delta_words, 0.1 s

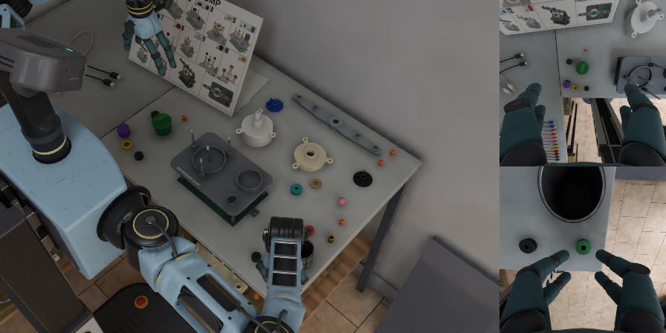R 70 1185 539, 0 100 0, 76 0 -65, 36, tips 19 -26 131, 19 26 131, -19 26 131, -19 -26 131. L -255 934 1034, 0 100 0, 73 0 -68, 112, tips 19 66 131, 19 -66 131, -19 -66 131, -19 66 131. Base. Camera 1230, 0 81 59, 100 0 0

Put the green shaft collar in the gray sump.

R right 1 down 20 near 3 ccw 1 open 1t500500500i500501500m500501500r500500500 L right 0 tipaway 0 B500500500
